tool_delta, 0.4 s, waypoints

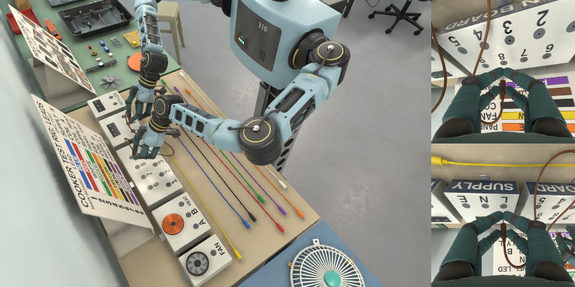R -264 797 717, -39 86 -34, 62 -3 -79, 0, tips 19 -7 130, 19 6 130, -19 13 131, -19 -10 131. L -216 797 549, -48 86 -18, 35 -1 -94, 0, tips 19 7 131, 19 -5 131, -19 -12 131, -19 11 131. Base. Camera 912, 3 80 60, 100 -4 0

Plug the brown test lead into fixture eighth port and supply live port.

R514501526500500500501t500502499i500496498m500492497r500507497 L515502525500500500500t500496499i500506497m500509497r500491497 B500500500
